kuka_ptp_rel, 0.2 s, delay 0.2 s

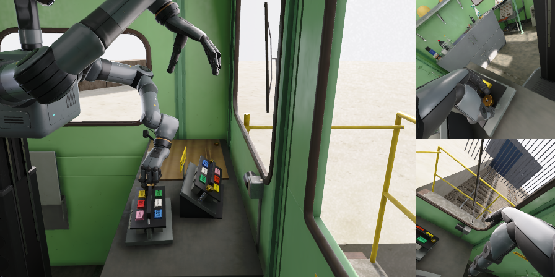R joints 80 65 -35 95 -108 99 -139, 560 -150 519, 0 0 -100, 100 0 0, 96, tips 17 -13 122, 29 106 123, 6 107 125, -18 107 121. L joints 54 61 -79 122 91 -46 -44, 388 49 82, -1 1 -100, 27 96 0, 17, tips 17 -23 123, 26 -69 125, 6 -44 69, -13 -41 62. Torso joints 777. Base. Camera 655 -1095 639, -5 95 -31, 100 6 1

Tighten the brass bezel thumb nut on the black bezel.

R: PTP_REL {A1 0.07, A2 -0.07, A3 -0.04, A4 0.00, A5 -0.04, A6 0.05, A7 0.06}
L: PTP_REL {A1 -0.07, A2 0.08, A3 -0.07, A4 0.14, A5 -0.36, A6 0.18, A7 0.20}
L: GRIP(17.7)
L: SET_middle({middle_x 0.0, middle_y 0.1, middle_z 1.9})
L: SET_ring({ring_x 0.1, ring_y 0.0, ring_z 2.3})
